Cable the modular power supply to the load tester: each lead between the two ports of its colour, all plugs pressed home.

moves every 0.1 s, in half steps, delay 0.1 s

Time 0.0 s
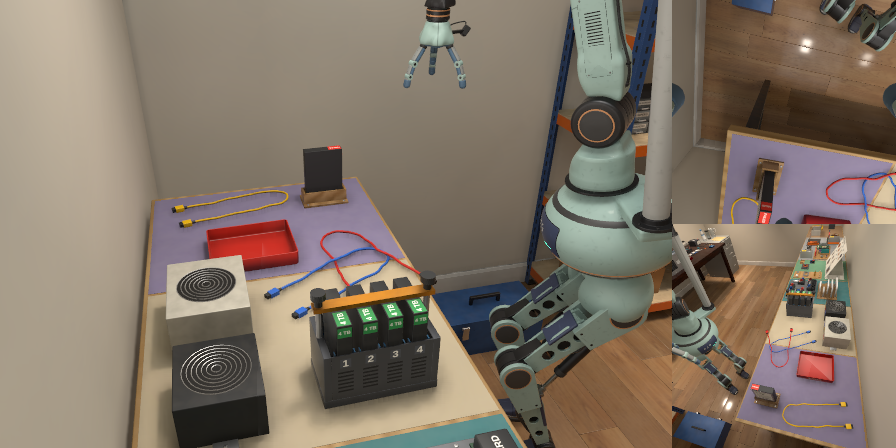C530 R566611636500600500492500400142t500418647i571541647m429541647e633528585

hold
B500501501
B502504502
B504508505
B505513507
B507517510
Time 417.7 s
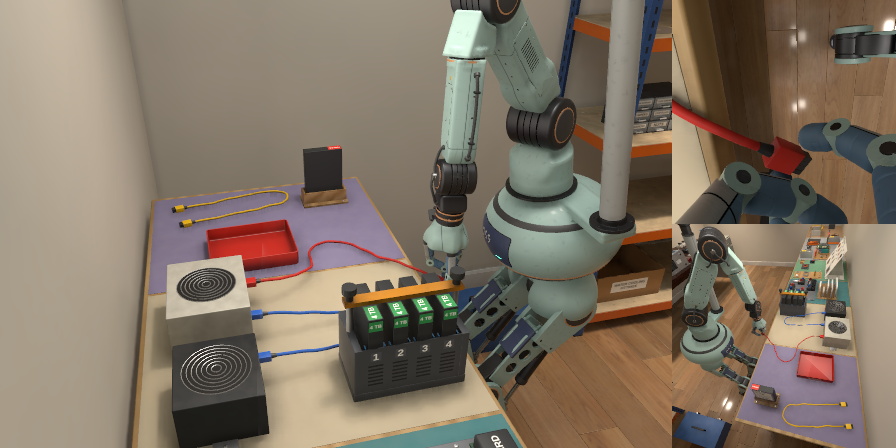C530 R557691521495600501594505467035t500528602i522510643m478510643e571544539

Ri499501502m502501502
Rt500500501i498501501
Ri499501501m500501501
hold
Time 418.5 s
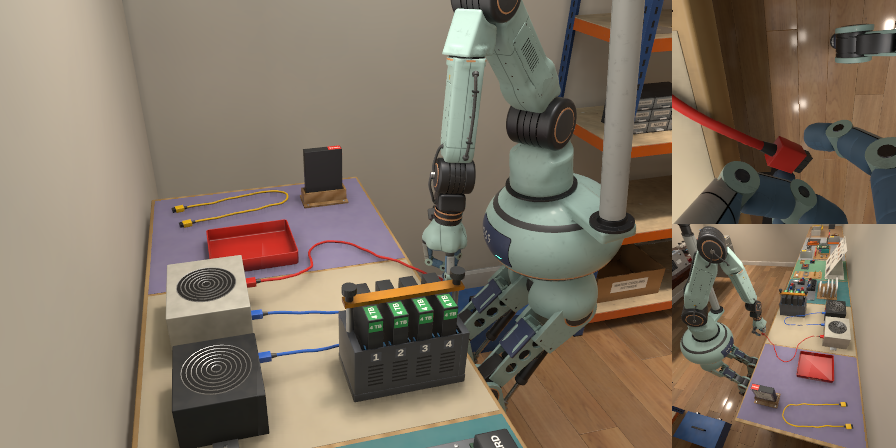C530 R555689521495600501593505464036t500528603i521512646m478512646e571543541

R481494506501510498500
R481502506501508498500
R485506506501506498500
R492504504501504498500
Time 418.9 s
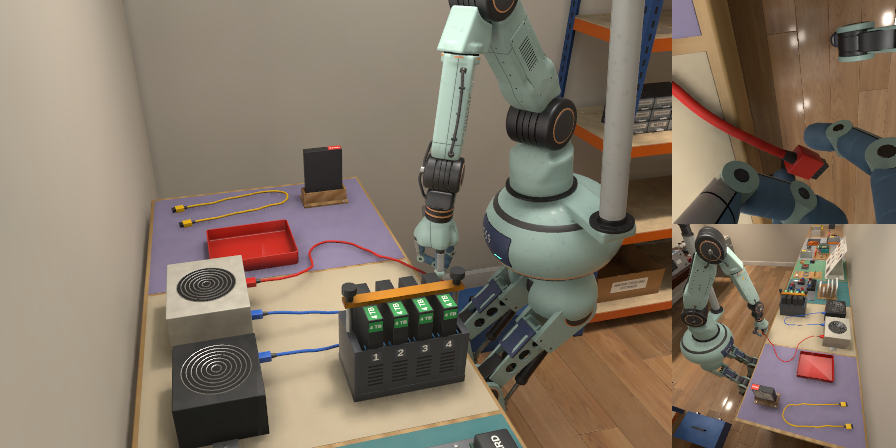C530 R551689522497600501591504458036t500529602i521512646m478512646e569544542

hold
hold
hold
R499498497499512497500
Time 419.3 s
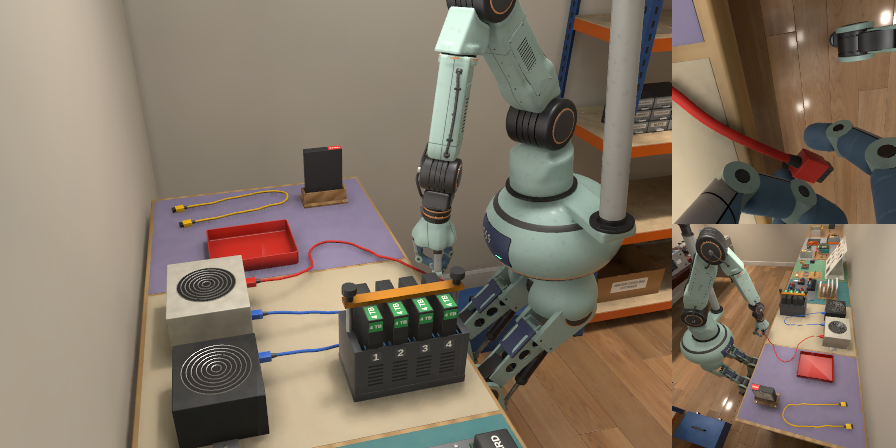C530 R551689523497600501591503458036t500529603i521512646m478512646e569544542

R499498497497520495500
R499498497497514497500
hold
hold
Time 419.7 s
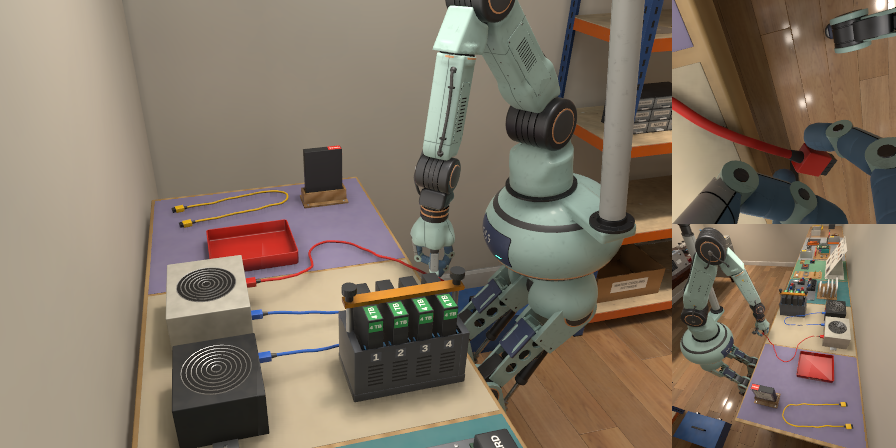C530 R551689522499600500586500449036t500529603i521512646m478512646e569544543

hold
R502502501
hold
R500502500
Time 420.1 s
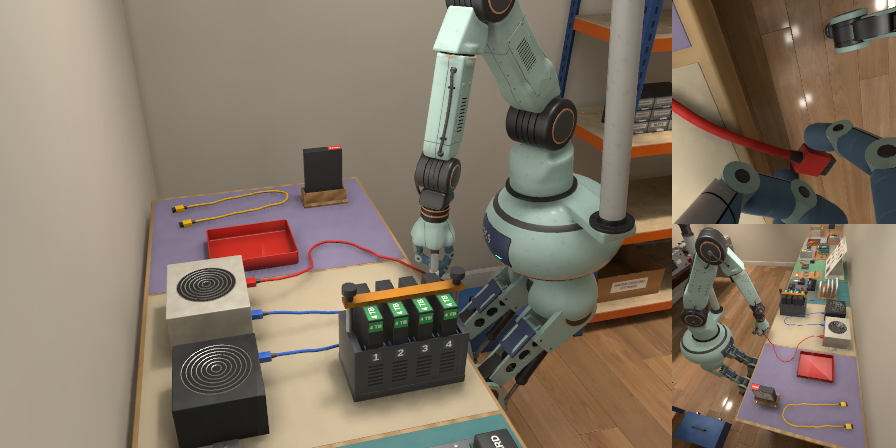C530 R551689522499600500586500449036t500529602i521512646m478512646e569544543

hold
hold
hold
Ri491495500m508495500
Ri487493501m512493501
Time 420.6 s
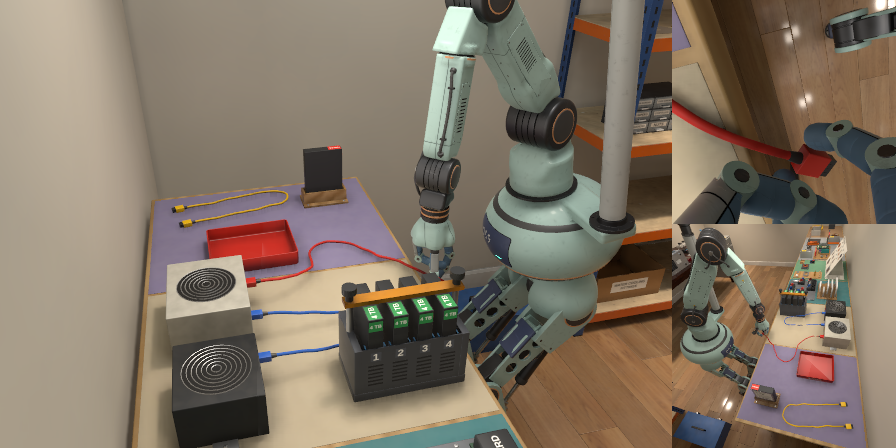C530 R551689522499600500586500449036t500528603i521512646m478512646e568544542

Ri488493500m512493500
Rm509495500
Ri494496499m508496499
Ri492496497m509496498
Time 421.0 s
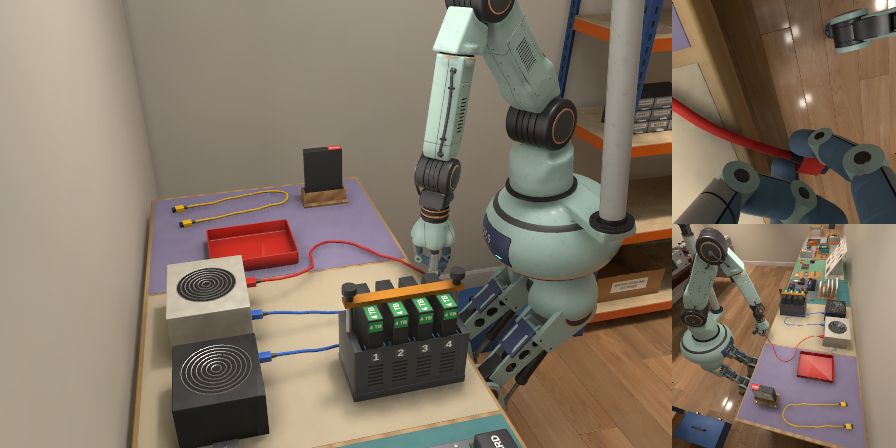C530 R551689522499600500586500449020t500529602i511506648m489506648e569544542

Ri490496496m511496496
Ri487496494m512497494
Ri485498493m512499493
Ri483499491m512501493
